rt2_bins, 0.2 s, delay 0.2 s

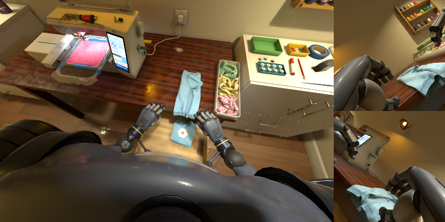R 336 -102 266, 61 45 -65, 50 41 76, 35, tips 15 22 124, 21 71 125, 4 72 125, -13 73 122, -27 75 109. L 339 85 266, 70 -38 -61, -54 27 -79, 36, tips 14 -21 124, 21 -72 125, 4 -72 125, -13 -72 122, -28 -74 109. Base. Camera 110 12 803, 41 8 -91, 19 -98 0

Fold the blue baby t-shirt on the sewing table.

0 126 127 120 139 117 110 162 128 128 128 128 128 128 128 128 128 128 128 128 128 128 128 125 113 119 121 119 132 160 128 128 128 128 128 128 128 128 128 128 128 128 128 128 128 128 128 128
